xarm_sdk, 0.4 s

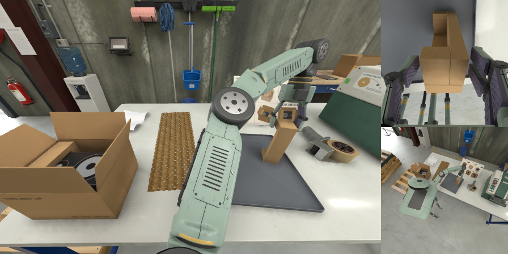R 567 -458 180, -22 11 -97, -45 -89 0, 72. Base. Head -12 35. Camera 242 -18 456, 80 -17 -57, -21 -98 0
arm.set_servo_cartesian([566.7, -458.3, 180.4, -180.0, 14.2, -26.8])
arm.set_gripper_position(512)
base.move(0.0, 0.0, 0.0)
head.move(-11.9, 34.9)

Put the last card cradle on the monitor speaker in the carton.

arm.set_servo_cartesian([563.7, -456.0, 175.8, -179.9, 6.2, -26.8])
arm.set_gripper_position(513)
base.move(-0.2, 0.1, 0.0)
head.move(-12.0, 34.9)
